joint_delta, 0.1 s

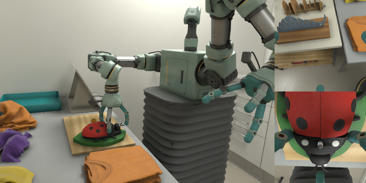R joints 91 17 -93 108 -122 105 1, 425 -15 68, -1 1 -100, -55 -84 0, 108, tips 0 -59 147, 49 32 147, -59 34 147. L joints 150 13 94 135 -63 -97 -10, 309 499 269, 79 -2 -62, 18 -95 26, 142, tips 0 82 147, 71 -41 147, -71 -41 147. Torso joints 288. Base. Camera 761 832 444, -46 -85 -24, -88 47 3

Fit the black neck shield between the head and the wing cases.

R521510507511514509481503t500497500i505501500m502498500 B500500500
